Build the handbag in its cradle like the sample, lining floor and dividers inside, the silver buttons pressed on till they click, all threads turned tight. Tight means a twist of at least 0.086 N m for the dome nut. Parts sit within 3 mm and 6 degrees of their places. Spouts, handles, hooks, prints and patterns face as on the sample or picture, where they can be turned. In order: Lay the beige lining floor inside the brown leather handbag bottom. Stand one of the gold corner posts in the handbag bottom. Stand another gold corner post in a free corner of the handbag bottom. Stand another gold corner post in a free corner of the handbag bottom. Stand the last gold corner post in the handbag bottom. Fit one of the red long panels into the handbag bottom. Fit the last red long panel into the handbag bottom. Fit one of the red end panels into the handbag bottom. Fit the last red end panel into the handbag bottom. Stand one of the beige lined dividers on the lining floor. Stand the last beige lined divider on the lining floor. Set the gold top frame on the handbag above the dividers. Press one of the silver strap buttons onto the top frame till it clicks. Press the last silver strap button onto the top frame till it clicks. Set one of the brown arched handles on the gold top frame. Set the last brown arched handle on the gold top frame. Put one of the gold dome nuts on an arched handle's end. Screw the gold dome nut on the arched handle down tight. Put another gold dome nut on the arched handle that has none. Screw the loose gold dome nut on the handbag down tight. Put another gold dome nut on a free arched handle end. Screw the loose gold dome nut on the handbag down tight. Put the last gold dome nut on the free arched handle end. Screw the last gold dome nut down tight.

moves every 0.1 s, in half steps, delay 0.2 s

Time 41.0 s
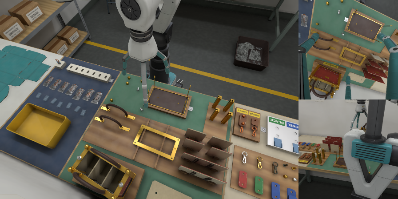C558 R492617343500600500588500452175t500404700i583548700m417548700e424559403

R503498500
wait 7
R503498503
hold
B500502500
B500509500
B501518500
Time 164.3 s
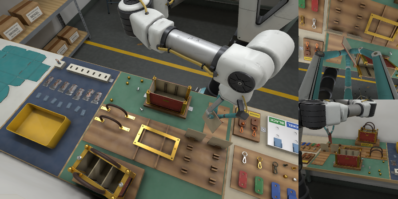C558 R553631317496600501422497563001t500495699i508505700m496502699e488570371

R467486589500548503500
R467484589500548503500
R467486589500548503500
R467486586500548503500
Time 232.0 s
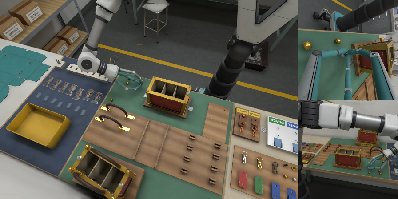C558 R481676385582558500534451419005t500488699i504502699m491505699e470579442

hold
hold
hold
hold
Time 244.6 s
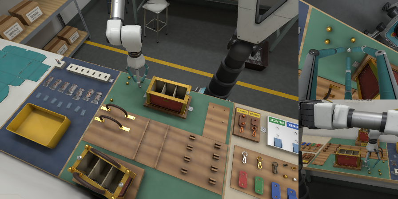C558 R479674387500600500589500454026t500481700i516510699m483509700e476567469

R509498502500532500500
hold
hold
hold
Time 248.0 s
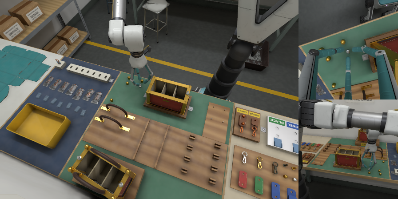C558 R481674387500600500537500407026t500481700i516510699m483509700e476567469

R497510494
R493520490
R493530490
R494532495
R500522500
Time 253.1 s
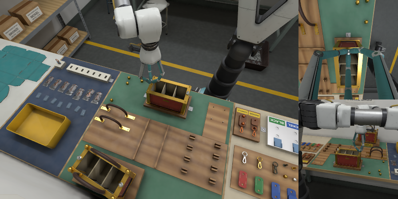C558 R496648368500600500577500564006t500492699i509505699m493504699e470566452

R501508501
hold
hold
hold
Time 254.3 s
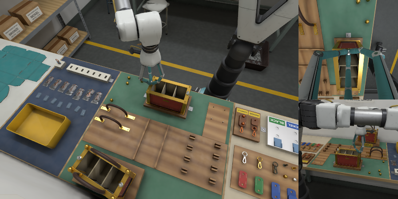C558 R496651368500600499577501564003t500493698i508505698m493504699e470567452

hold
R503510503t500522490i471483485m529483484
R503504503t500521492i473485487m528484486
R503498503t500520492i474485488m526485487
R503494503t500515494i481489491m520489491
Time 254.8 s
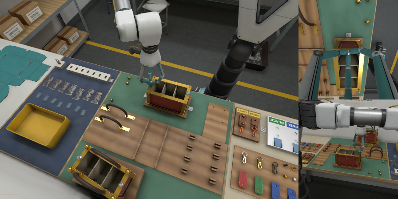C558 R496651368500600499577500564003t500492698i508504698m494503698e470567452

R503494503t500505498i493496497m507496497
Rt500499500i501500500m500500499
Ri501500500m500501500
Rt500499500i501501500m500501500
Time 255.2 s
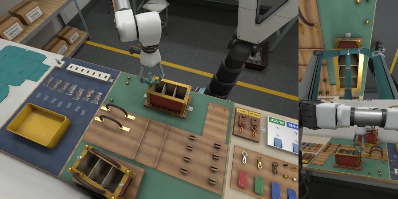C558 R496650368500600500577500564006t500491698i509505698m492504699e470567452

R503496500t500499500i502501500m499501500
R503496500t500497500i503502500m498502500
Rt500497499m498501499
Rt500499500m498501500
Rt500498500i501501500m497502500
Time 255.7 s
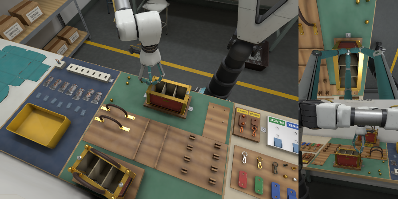C558 R496650368500600500577500564013t500487698i512507699m489506699e470566452

Rt500498501m497502501
Rt500497501i501501501
hold
hold
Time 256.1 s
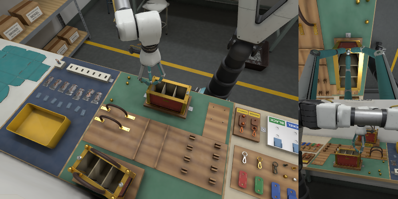C558 R496650368500600500577500564019t500485699i513508699m486507699e470566452

R503482500500498500500m500501500
R499466499500494500500
R484450491500484500500
R462450482500474500500t500497500i503502500m497501500
R435466465500466500500t500496500m497502500
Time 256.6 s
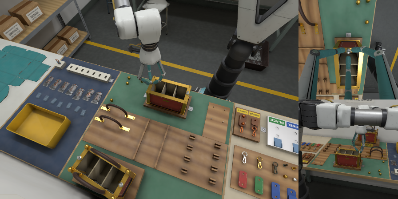C558 R495646368500600500575500566020t500483699i514508700m486508699e470566452

R409490452500464500500
R394514444501464501500m499501500
R388528441501466501500
R388534441499466501500e492502452
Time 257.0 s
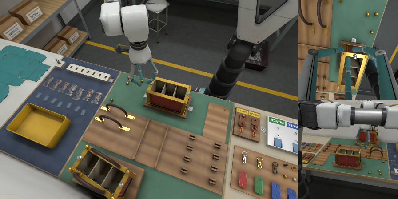C558 R483643361501600500562500579028t500480699i517510700m483510699e470566449

R390536443499466501500e493506448
R396536448499468501500e495508449
R406532452499472501500e496514448
R423528460499476501500e498510458
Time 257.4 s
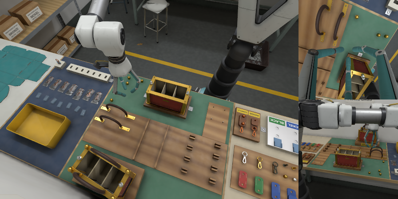C558 R467648353501600500548499588028t500479699i517510700m483510699e468566442

R442520469497482503500
R465510482
R484502491500494503500
hold
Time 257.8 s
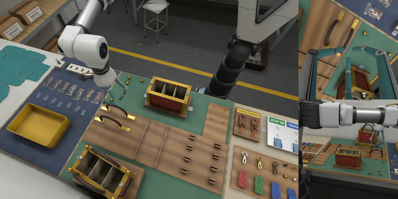C558 R454653346501600500536499593028t500479699i517510700m483510699e468568434

hold
hold
hold
R504516501
R503534500
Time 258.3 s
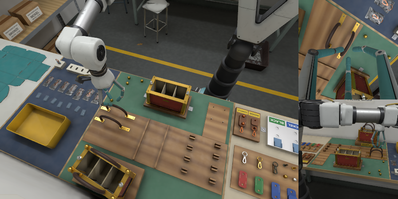C558 R452654346500600501535499594028t500479699i517510700m483510699e468568432

R503548500
R503548500
R504532501
R504516501
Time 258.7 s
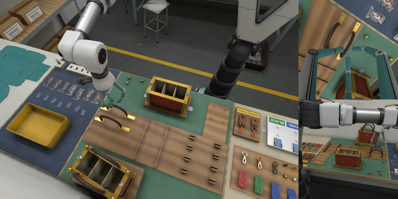C558 R452658346500600501535499594028t500479699i517510700m483510699e468569432

hold
Rt500502500i497498500m502498500
Rt500508500i495497500m507496500
Rt500510500m504497500
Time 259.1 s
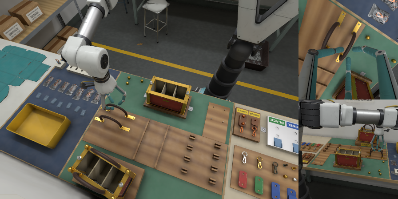C558 R453662346500600501535499594028t500479699i517510700m483510699e468571431

Rt500504500i495497500m504498500
Ri497498499m502498499
Rt500504498i493495497m508495497
Rt500508497i492494496m509494496
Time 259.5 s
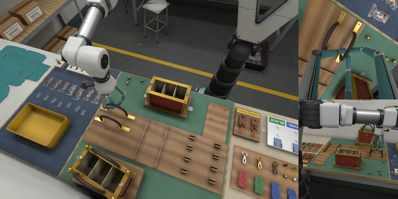C558 R453662346500600501535499594016t500487700i513508700m487508700e468571431

Ri494495497m506495497
Rt500509497m503495499
Ri498495499m501494499
Rt500508498i498494499
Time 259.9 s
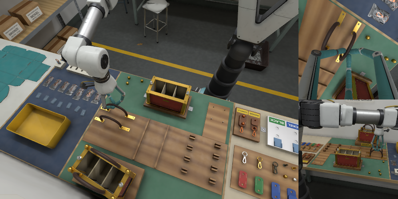C558 R453663346500600501535499594009t500486699i507506698m493506697e468571431

hold
hold
R504480501i499494499m501493499
R511462502
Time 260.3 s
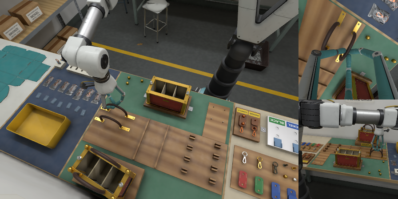C558 R453662346500600501535499594009t500486699i507506698m493506698e468571431

R537438504
R564424507t500509497i500494499m500494499
R590412509
R605408512
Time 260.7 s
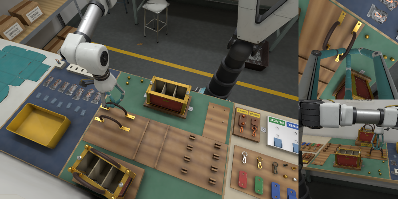C558 R454658346500600500535500594009t500486700i508505698m493505698e468569432

R617406512
R622410512
R627414513
R628422514e500476492
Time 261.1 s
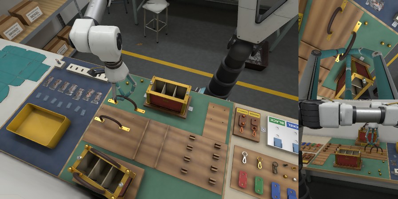C558 R469645347500600500535500594009t500486700i508505698m492505698e468566436

R632432515
R637444517
R634464514
R624480513
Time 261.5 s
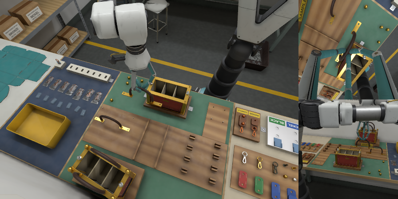C558 R489632349499600500535500594009t500486700i508505698m492505698e468562435

R601496511
R574502508
R544502505
hold
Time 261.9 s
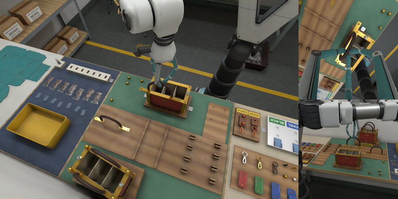C558 R508628351499600500535500594009t500486700i508505698m492505698e468561429

hold
R504498501
hold
hold
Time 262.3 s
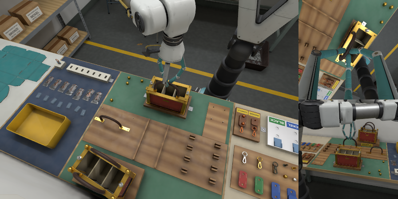C558 R514628352500600500535500594009t500486700i508505698m492505698e468561426

R503500500501500499500
R501504499503500497500
R501508499
R501510499503498497500
R503510500
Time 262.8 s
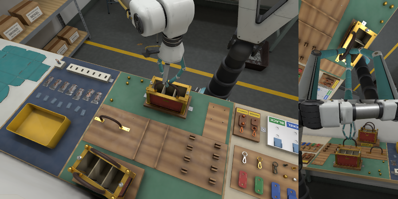C558 R513629351501600502535498594009t500486700i508505698m492505698e468561426

R503510503
R503510503
R503510503
R503510500
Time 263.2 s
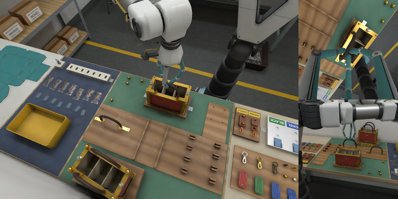C558 R513631351502600502534497594009t500486700i508505698m492505698e468562426

R503512500
hold
hold
R504500501
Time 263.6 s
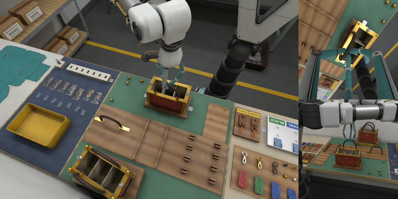C558 R513633351502600502534497594009t500486700i508505698m492505698e468563426

hold
hold
R503498500
Rt500507497i500495499m500495499
Rt500502499i500498500m500498500
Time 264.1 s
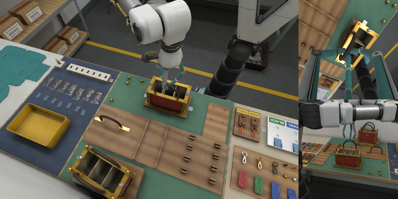C558 R514634351502600502534497594009t500486700i508505698m492505698e468563426

Rt500499500i501500500m499500500
Rt500499500i501501500m499501500
Rt500499500i502501500m498501500
Rt500498500i503501500m497501500
Rt500495500i507503500m493503500
Rt500496500i507503501m493503501
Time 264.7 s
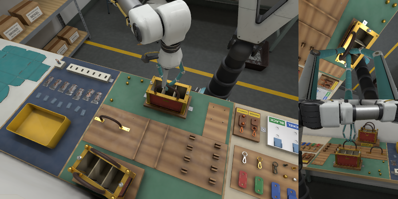C558 R513634351502600502534497594013t500483700i509506698m491506698e468563426

Rt500499500m495503501
Ri503501501m497501501
hold
Ri501501500
hold
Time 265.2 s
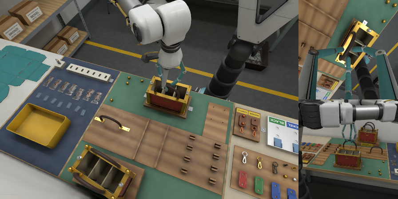C558 R513634351502600502534497594027t500480700i517510700m483510699e468563426

hold
R501480501e502486504
R496464499
R471454490
R441460481499502501500
R407476472
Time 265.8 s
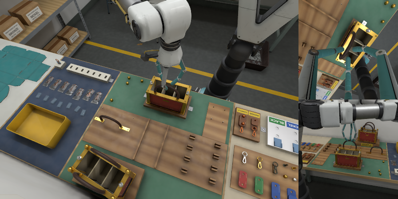C558 R513631351502600502534497594027t500480700i518510699m483510699e468562426

R384496464
R374510460499500501500
R369518459
R369524459
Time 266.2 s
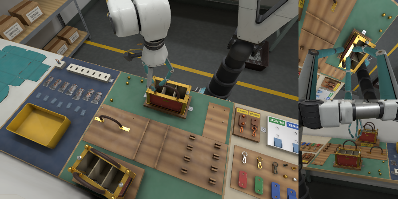C558 R498628347502600502535498594027t500480700i518510699m483510699e468560428

R369528459497500503500
R374536460
R378548461
R384562464
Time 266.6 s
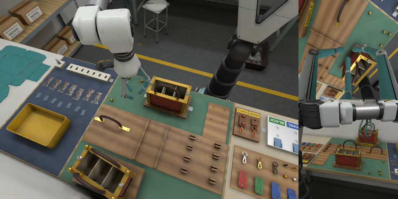C558 R477632340502600501534498594027t500480700i518510699m483510699e468562428

R391574465499500504500
R407580472e504522463
R421578477496502504500
R440564483
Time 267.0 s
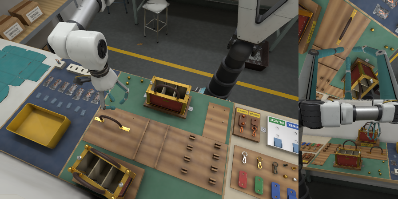C558 R458642334502600501534498594027t500480700i518510699m483510699e468565422

R460546488
R477526493
R491512498
hold
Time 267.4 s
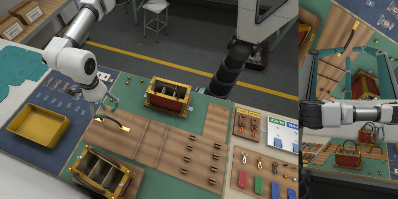C558 R447653331501600500535500594027t500480700i518510699m483510699e469569417

hold
hold
R504516501
R503534500
R504548501
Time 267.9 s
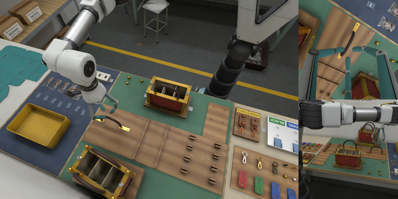C558 R447654330500600500535500594027t500480700i518510699m483510699e469569417

R503546500
R504532501
hold
hold
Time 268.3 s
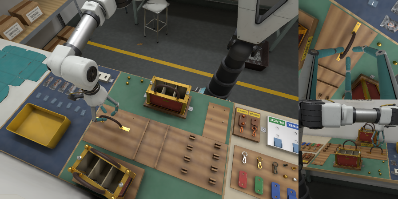C558 R447661330500600500535500594027t500480700i518510699m483510699e469572416

Rt500503500i498499500m502499500
R501498501t500508500i493496500m507496500
Rt500502499i498498499m503499499
Rt500506498i492495497m508496497
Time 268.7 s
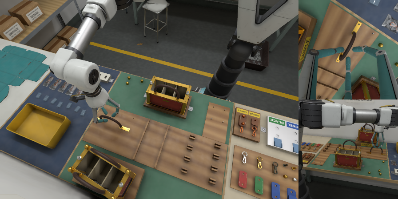C558 R447662330500600500535500594026t500481700i517510699m483509699e469573416

Rt500508498i491495497m509494497
Rt500508498m508495498
Ri496496499m504495499
Rt500507498i499495500m502495499
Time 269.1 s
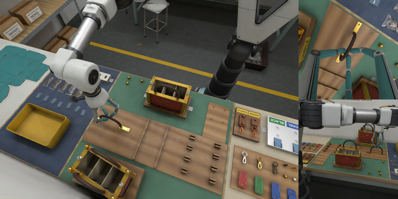C558 R447663330500600500535500594011t500486699i509506697m491506698e469573416

Rm501495499
Ri500495499m501494499
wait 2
R506480503
R510462504i501495500m501494499
R525434512
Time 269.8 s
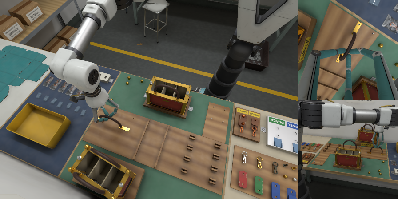C558 R447662330500600500535500594009t500486699i507506698m493506698e469573416

R541414521
R555396532i500495499m499494499
R565386538
R573380539
